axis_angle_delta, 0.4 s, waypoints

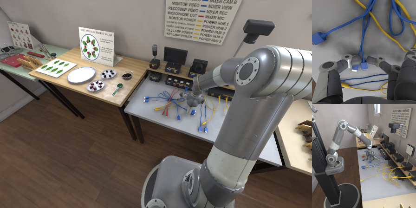R 553 61 11, 5 -1 -100, 98 -19 5, 12, tips 0 -19 157, 30 122 159, 0 16 160, -30 125 157. Base. Head 16 52. Camera 12 178 701, 59 17 -79, 28 -96 0

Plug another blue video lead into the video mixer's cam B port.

position: 0.0 0.0 -0.9; gripper: 0.8; thumb: 0.0 0.3 0.1; index: 0.0 0.3 -0.2; middle: 0.0 -0.4 0.0; ring: 0.0 0.0 0.0
base: 0.0 0.0 0.0
head: 0.1 0.0
